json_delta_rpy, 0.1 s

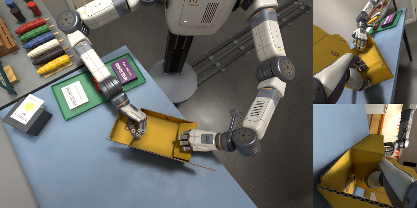R 602 -267 836, 80 -6 -60, 8 100 2, 0, tips 14 42 124, 21 57 126, 4 53 126, -13 52 121, -27 52 109. L 628 -48 867, -3 -19 -98, 17 97 -20, 35, tips 16 -20 124, 20 -70 125, 4 -71 125, -13 -67 121, -28 -68 109. Base. Camera 735 -216 1537, -36 5 -93, 1 100 5

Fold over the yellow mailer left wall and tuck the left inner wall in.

{"left": {"position": {"x": 0.1, "y": 0.3, "z": -4.4}, "rotation": {"roll": 0.6, "pitch": -0.1, "yaw": -0.4}, "grip": 0.31, "thumb": {"thumb_x": 0.1, "thumb_y": -5.5, "thumb_z": -0.9}, "index": {"index_x": -1.0, "index_y": 2.0, "index_z": -1.0}, "little": {"little_x": 0.0, "little_y": 4.0, "little_z": 0.0}}}
